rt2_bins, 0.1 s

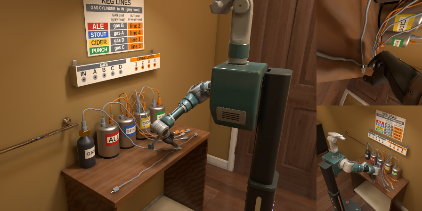R 407 -227 47, -51 -54 -67, 81 -56 -17, 16, tips 15 25 124, 15 69 126, 6 44 74, -10 41 66, -21 39 59. Base. Camera -152 961 727, 46 -83 -32, -87 -49 1

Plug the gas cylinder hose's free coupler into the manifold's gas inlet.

0 126 123 125 129 130 128 213 128 128 128 128 128 128 128 128 128 128 128 128 128 128 128 128 128 128
